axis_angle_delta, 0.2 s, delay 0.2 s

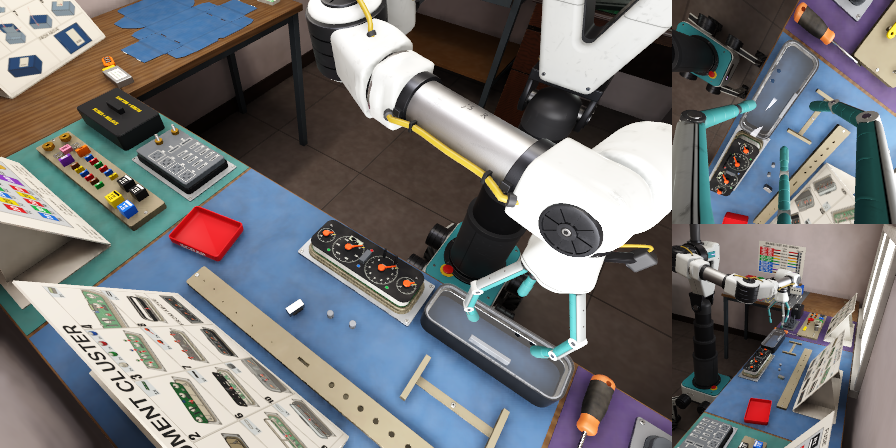R 465 118 159, 1 0 -100, 100 6 1, 92, tips 0 -55 200, 44 25 199, -45 26 199. Base. Camera 811 62 684, -49 -38 -79, -62 78 0

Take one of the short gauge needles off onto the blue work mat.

position: -0.6 -7.7 3.1; rotation: -0.02 0.02 1.00 4.8; gripper: 5.5; thumb: 0.0 2.0 0.0; index: -1.7 -1.0 0.0; middle: 1.6 -1.0 0.0
base: 0.0 0.0 0.0
